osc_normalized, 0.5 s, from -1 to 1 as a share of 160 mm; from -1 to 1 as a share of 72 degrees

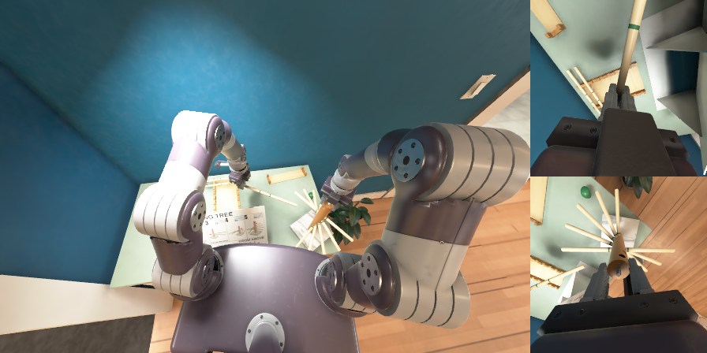R 325 -211 331, 1 0 -100, -52 -85 0, 37. L 442 149 230, 0 1 -100, -95 32 1, 11. Base. Camera 14 5 933, 57 4 -82, 8 -100 0

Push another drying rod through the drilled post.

[0.000, -0.005, -0.001, 0.000, 0.000, 0.000, 0.42, -0.119, -0.389, 0.104, 0.000, 0.000, 0.000, 1.00, 0.000, 0.000, 0.000]
